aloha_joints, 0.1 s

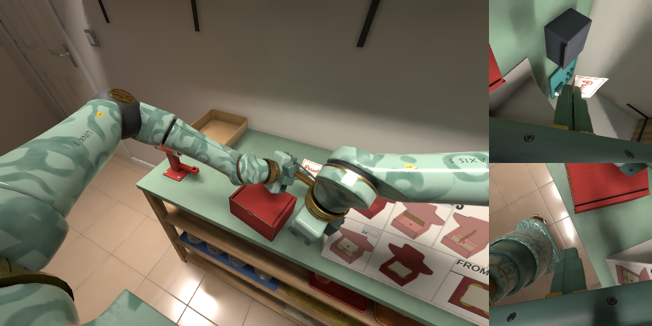R joints 110 14 -110 112 -108 68 1, 389 23 177, 6 21 -98, 97 -23 1, 0. L joints 96 33 -123 100 -22 -26 55, 586 44 160, 64 -66 -39, 46 -7 88, 0. Torso joints 340. Base. Head 25 43. Camera 141 36 583, 66 31 -68, 43 -90 0
[1.682, 0.583, -2.154, 1.738, -0.375, -0.446, 0.955, 0.00, 1.911, 0.251, -1.929, 1.952, -1.890, 1.190, 0.019, 0.00, 0.340, 0.000, 0.000, 0.000, 0.440, 0.744]

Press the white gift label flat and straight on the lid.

[1.787, 0.728, -2.246, 1.917, -0.350, -0.433, 0.907, 0.00, 1.886, 0.258, -1.921, 1.904, -1.890, 1.156, -0.015, 0.00, 0.339, 0.000, 0.000, 0.000, 0.439, 0.744]
